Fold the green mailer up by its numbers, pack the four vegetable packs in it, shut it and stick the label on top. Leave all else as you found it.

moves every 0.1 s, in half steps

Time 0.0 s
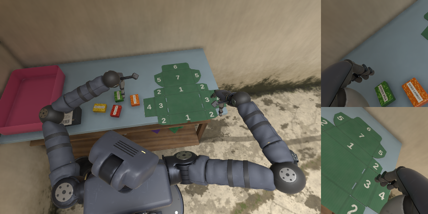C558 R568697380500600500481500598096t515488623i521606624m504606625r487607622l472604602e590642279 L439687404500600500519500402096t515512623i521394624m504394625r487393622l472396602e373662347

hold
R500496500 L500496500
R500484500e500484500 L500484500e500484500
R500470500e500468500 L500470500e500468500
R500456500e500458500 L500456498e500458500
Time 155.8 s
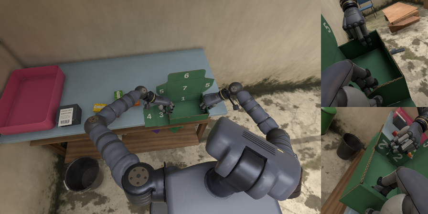C558 R561730393486599503402486488010t514534624i523558624m506560623r490543555l478542551e632696332 L502728386523595477404518479003t516456622i522439624m503438622r490460566l479461560e423666335

R498472506494498498500t500496500i500505500m500505500 L502490498508498500500t501504500i500495500m500496500
R496444510492498496500t501494500i500506501m500504501r500497503l501498502 L502472496514498501500t500521502i500486502m501486502
R492430510492498494500m500503502r500498506l500499503 L502452494520498501500t499529502i501478502m502477503
R480442509495502486500i500503501r500499504l501498506 L500444490520498501500t499528501i501479501m502478502e471462479
R466468506497508478500m501501501r500500507l500499503 L496450490518494499500t499518501i501489500m502488501
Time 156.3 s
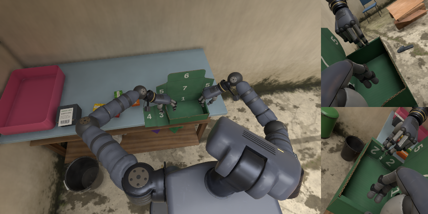C558 R558717395493600497401493489022t515528624i524565625m506565625r490541560l478540555e628690339 L502718385523597492404521480056t516486624i523415626m505414625r490460566l479461560e417660331

R456488502499514470500l500500502 L481470485510486492500m502498500
R452500500500518466500t500500501l500500502 L469488479501476486500i501500500
R450504500502520466500r500500502 L461500476495470482500t500501500
R452512498503518468500 L459504474493468480500
R468544499503512478500l500500501 L459506474493468478500
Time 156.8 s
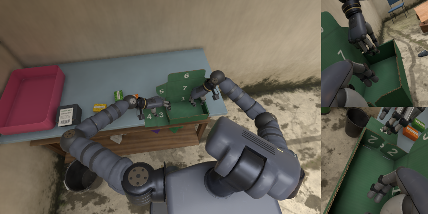C558 R547718395522597496403522504022t515528625i524565626m507565625r490540566l478540558e618685348 L494715380537593499416533457062t515491625i524414625m506414625r490460566l479461560e406660316

R486574499502506490500l501500501 L461506474493468478500
R498584498 L463508474495470478500
R500572498 L467508474499472478500
R500552498l500499501 L467510476501474476500
R500534498 L469510477505478476500
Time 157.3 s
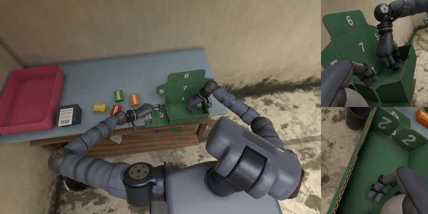C558 R545735395524597496403524506021t515528625i523563625m507565625r490540566l479539559e615692345 L485717374555583510439548437062t515491625i524414625m506414625r490460566l479461560e399663297

R502524500 L475510483507482482500
R506528500500500498500i500504501m500502501 L485508489505488486500
R508532500i501506502 L494508492505492488500
R510534500i501509502m500505502 L492508494505490488500
R512534501i501511503m500507503 L490510494507490486500
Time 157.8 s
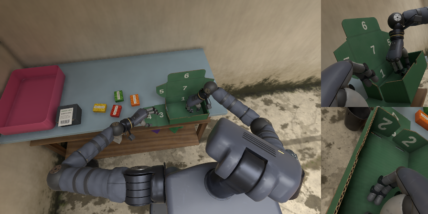C558 R544736394523597498403523506016t515528625i523558622m506560623r490540566l479539560e614693345 L481718370564574521453559434062t515491625i524414625m506414625r490460566l479461560e398670285

R512534501i502513504m500509504 L488512495509490486500
Ri502515505m500511505 L486514493511488485500
Ri502517505m500512505 L486514493515488481500e541584428
Ri502518505m500513505 L484516491519486477500e562602419
Ri503519505m500514505 L482520491523484475500e582608418
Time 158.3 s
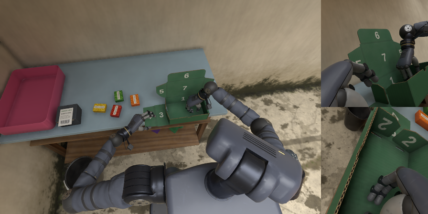C558 R544736394523597498403523506016t515528625i523559623m506561623r490540566l479539560e614693345 L478720368572560536470573439062t515491625i524414625m506414625r490460566l479461560e407691267

Ri503521505m501515505 L482522491525484473500e597604427
Ri503522505m501516506 L482522491525484473500e609596441
Ri503523505 L484520491523484475500e618586454
Ri503524504m501516505 L488522493521484475500e615574471
Ri504525504m501516505 L490528494521486475500e606560489
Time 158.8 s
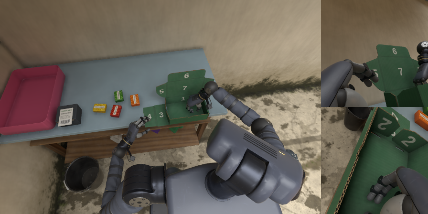C558 R545736395522597498403523507019t515528625i523561624m506563624r490540566l479539560e614693345 L472725364575528560501590457062t515491625i524414625m506414625r490460566l479461560e436715252

Ri504526504m501517505 L492538500515490483500e590546508
L498552508508496490500e577538522
Ri504527503 L503550520504498496500e560532535
Ri503528503m501516505 L506536536e542524542
L506518550e530518547
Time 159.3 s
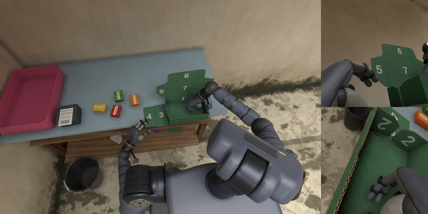C558 R545735395522597498403523507020t515528625i523562625m506565625r490540566l479539560e615692345 L473734368574518564508593464062t515491625i524414625m506414625r490460566l479461560e455725258

Ri503529502m500517505 L507508556e518514549
Ri504530502 L506504546
Ri504531502
hold
Ri504532502
